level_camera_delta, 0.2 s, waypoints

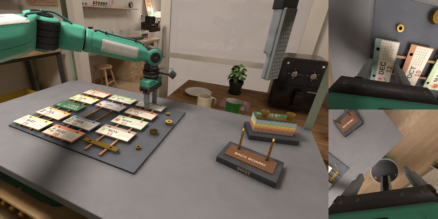R 158 53 179, 0 100 0, 51 0 -86, 110. L -45 359 800, 0 100 -1, -43 -1 -90, 57. Base. Camera 387, 2 43 90, 100 -4 0

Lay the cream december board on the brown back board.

R500500500500500500500 L501490499500500500489 B500500500
